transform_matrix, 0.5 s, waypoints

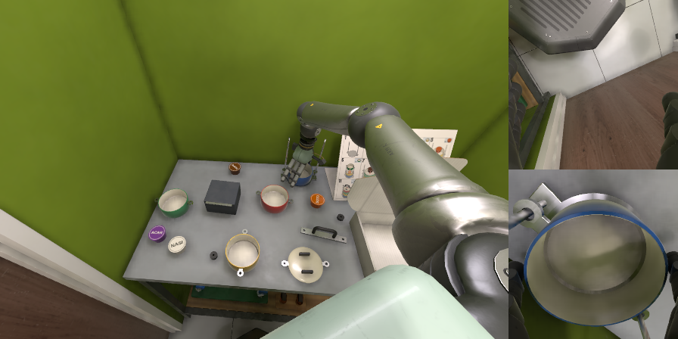R 628 -484 862, 0 1 -100, -41 91 1, 126, tips 0 -74 145, 23 98 133, 0 73 147, -23 102 129. L 163 196 755, -22 0 -98, -56 82 12, 126, tips 0 76 145, 23 -74 147, 0 -74 147, -23 -74 147. Base. Head -24 46. Camera 127 -35 1537, 63 -28 -72, -41 -91 0
right matrix: -0.911 -0.412 -0.002 0.628 -0.412 0.911 0.011 -0.484 -0.003 0.011 -1.000 0.862; gripper: 0.126; thumb: 0.000 -0.074 0.145; index: 0.023 0.098 0.133; middle: 0.000 0.073 0.147; ring: -0.023 0.102 0.129
left matrix: -0.799 -0.561 -0.218 0.163 -0.574 0.819 -0.004 0.196 0.181 0.122 -0.976 0.755; gripper: 0.126; thumb: 0.000 0.076 0.145; index: 0.023 -0.074 0.147; middle: 0.000 -0.074 0.147; ring: -0.023 -0.074 0.147
base: 0.000 0.000 0.000
head: -0.422 0.800

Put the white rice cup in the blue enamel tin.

right matrix: -0.911 -0.412 0.003 0.623 -0.412 0.911 0.019 -0.471 -0.010 0.016 -1.000 0.962; index: 0.023 0.102 0.129; middle: 0.000 0.072 0.147
left matrix: -0.799 -0.561 -0.218 0.162 -0.574 0.819 -0.004 0.196 0.181 0.122 -0.976 0.755
head: -0.420 0.800
